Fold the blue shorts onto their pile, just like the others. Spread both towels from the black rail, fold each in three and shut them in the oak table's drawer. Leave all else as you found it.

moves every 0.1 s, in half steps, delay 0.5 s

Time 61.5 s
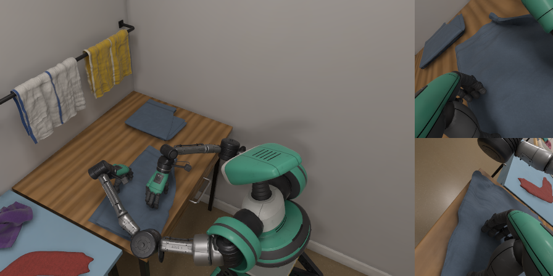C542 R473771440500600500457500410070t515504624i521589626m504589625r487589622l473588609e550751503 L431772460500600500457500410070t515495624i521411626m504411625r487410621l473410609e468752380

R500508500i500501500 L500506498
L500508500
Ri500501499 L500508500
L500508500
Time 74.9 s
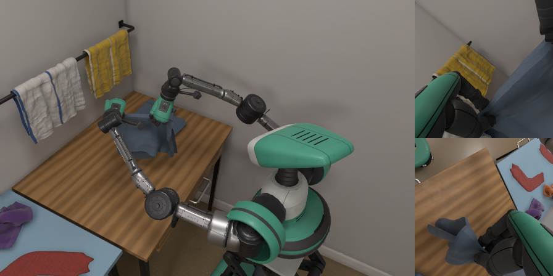C542 R471697485482584552473546416001t514535624i522551626m501550626r487550623l472549609e560676486 L428699494480584551494551414003t517468625i521450626m508450627r487453622l472412610e482706391

hold
L498500498
hold
R504498500
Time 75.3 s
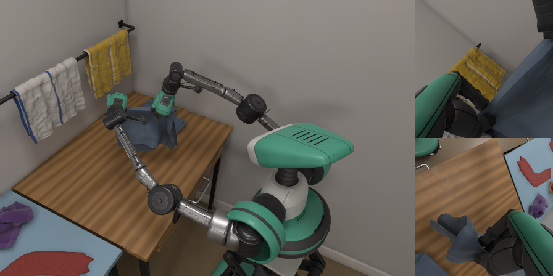C542 R471695494479579557475552418001t514535624i522550626m501550627r487550623l472549609e560675486 L427697501476580556498557418003t517468625i521450626m508450627r487453622l472412610e484706395

hold
hold
Rr502492496
hold
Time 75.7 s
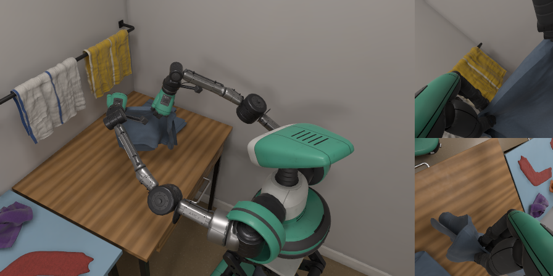C542 R471695494479579558474552419001t514535624i522550626m501550627r487550623l472549609e560675486 L427697501476579556498557418003t517468625i521450626m508450627r487453622l472412610e484706395

hold
hold
hold
hold
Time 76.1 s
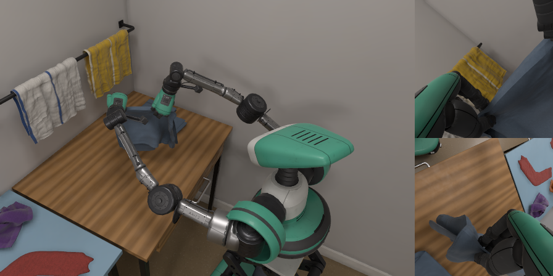C542 R471695494479579558474553419001t514535624i522550626m501551627r487550623l472549609e561675486 L427697502476579556498557418003t517468625i521450626m508450627r487453622l472412610e484706395

hold
hold
hold
hold
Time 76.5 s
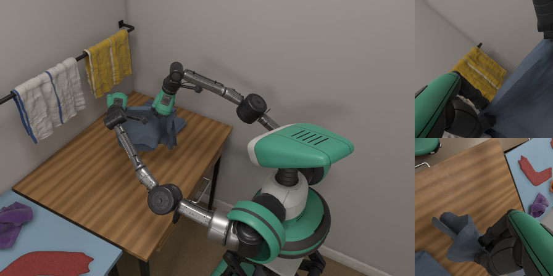C542 R471695494479579558474553419001t514535624i522550626m501550627r487549623l472549609e561675486 L427697502476579556498557418003t517468625i521450626m508450627r487453622l472412610e484706395

hold
hold
hold
hold
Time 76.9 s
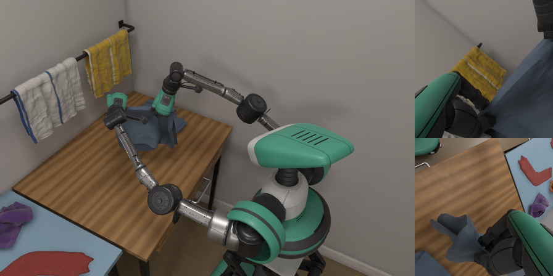C542 R471695494479579558474553419001t514535624i522550626m501550627r487549623l472549609e561675486 L427697502476579556498557418003t517468625i521450626m508450627r487453622l472412610e484706395

hold
hold
hold
hold
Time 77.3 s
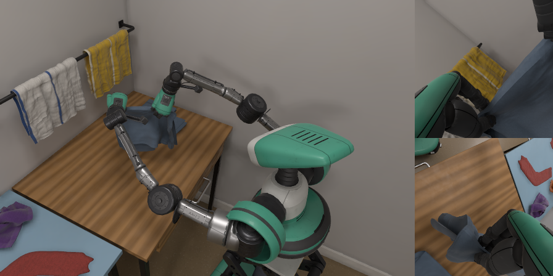C542 R471695494479579558474553419001t514535624i522550626m501550627r487549623l472549609e561675486 L427697502476579556498557418003t517468625i521450626m508450627r487453622l472412610e484706395

hold
hold
hold
hold
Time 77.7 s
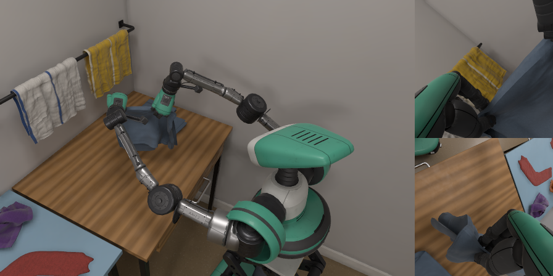C542 R471695494479579558474553419001t514535624i522550626m501550627r487549623l472549609e561675486 L427697502476579556498557418003t517468625i521450626m508450627r487453622l472412610e484706395

hold
hold
hold
hold
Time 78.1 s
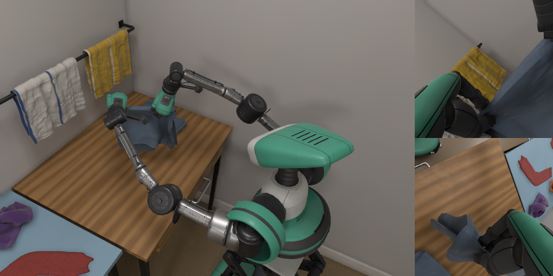C542 R471695494479579558474553419001t514535624i522550626m501550627r487549623l472549609e561675486 L427697502476579556498557418003t517468625i521450626m508450627r487453622l472412610e484706395

hold
hold
hold
hold
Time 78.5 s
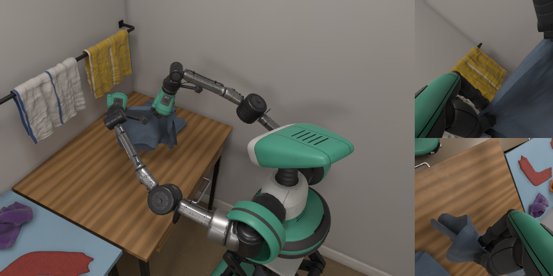C542 R471695494479579558474553419001t514535624i522550626m501550627r487549623l472549609e561675486 L427697502476579556498557418003t517468625i521450626m508450627r487453622l472412610e484706395

hold
hold
B503499498
B508497494
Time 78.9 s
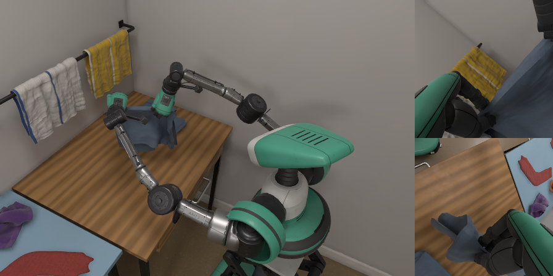C542 R471695494479579558474553419001t514535624i522550626m501550627r487549623l472549609e561675486 L427697502476579556498557418003t517468625i521450626m508450627r487453622l472412610e484706395

R500498500500500500500 B513495490
B518493487
B522491483
R502500502 B526489480
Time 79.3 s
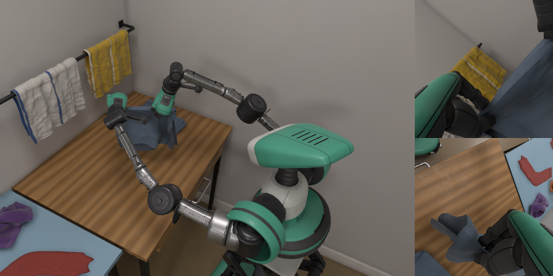C542 R471695494479579558474553419001t514535624i522550626m501550627r487549623l472549609e561675486 L427697502476579556498557418003t517468625i521450626m508450627r487453622l472412610e484706395

B529488478
B531488477
B533487475
B534486474
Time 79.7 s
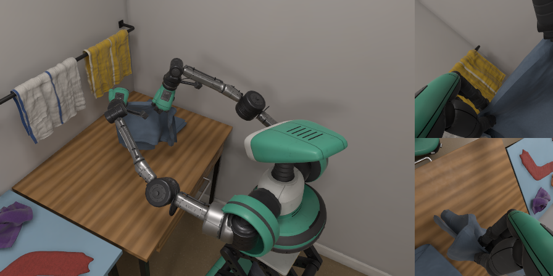C542 R471695504481579559472553420001t514535624i522550626m501550627r487549623l472549609e560675491 L427697512478579557496557418003t517468625i521450626m508450627r487453622l472412610e481706403

B535486474
B534486474
B533486475
B531487476
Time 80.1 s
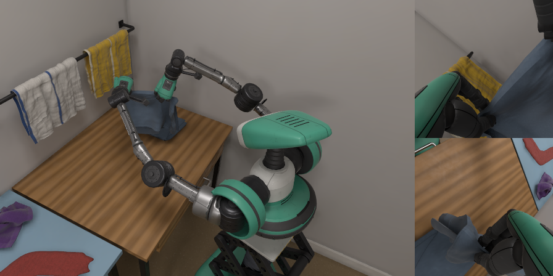C542 R472695524485579560467553422001t514535624i522550626m501550627r487549623l472549609e559675505 L429697536482579558490557419003t518468625i521450626m508450627r487453622l472412610e475706422

B529488478
B526490480
B522491483
B518493486
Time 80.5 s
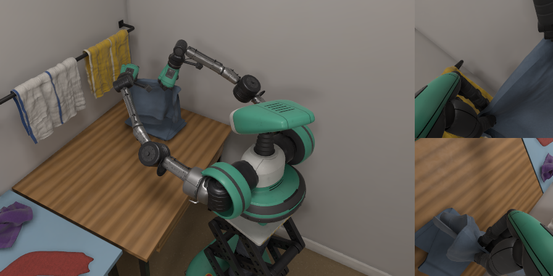C542 R474695548490579561461553425001t514534624i522550626m501550627r487549623l472549609e560675521 L432697563486580559484557420003t518468625i521450626m508450627r487453622l472412610e469706445

B514495490
B509497494
hold
hold
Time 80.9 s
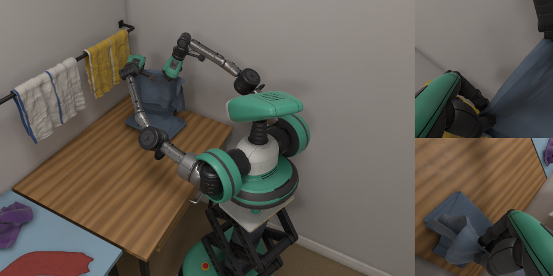C542 R477695567493579561456553427001t514534624i522550626m501550627r487549623l472549609e561675535 L436697584490580560479557421003t518468625i521449626m508450627r487453622l472412610e466706465

hold
hold
hold
hold
